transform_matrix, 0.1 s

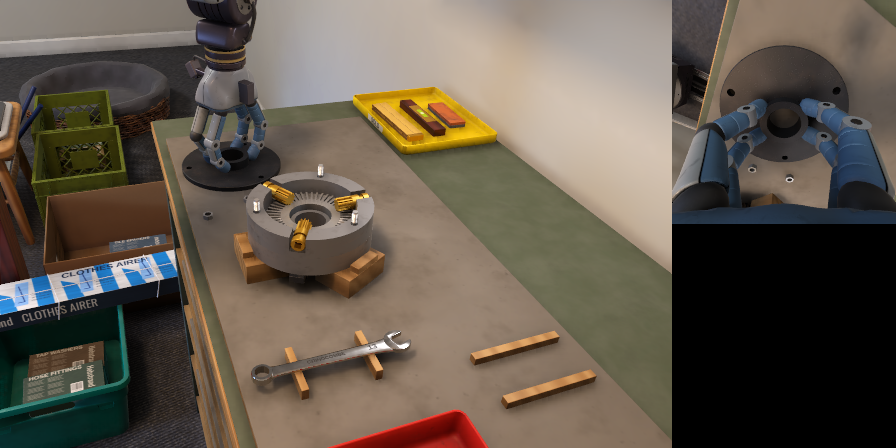R 774 476 34, -1 0 -100, 87 50 -1, 34, tips 19 -25 146, 18 25 146, -18 28 146, -18 -28 146. Base. Camera 617 -377 483, 31 77 -56, 94 -35 4
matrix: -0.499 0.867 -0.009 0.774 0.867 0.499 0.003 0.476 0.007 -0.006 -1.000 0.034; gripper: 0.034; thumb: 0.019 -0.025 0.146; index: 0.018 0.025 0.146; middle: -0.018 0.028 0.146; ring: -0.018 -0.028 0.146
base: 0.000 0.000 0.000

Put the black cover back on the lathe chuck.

matrix: -0.498 0.867 -0.007 0.774 0.867 0.498 0.002 0.476 0.005 -0.005 -1.000 0.036; gripper: 0.019; thumb: 0.018 -0.004 0.138; index: 0.018 -0.007 0.132; middle: -0.018 -0.006 0.132; ring: -0.018 0.007 0.132
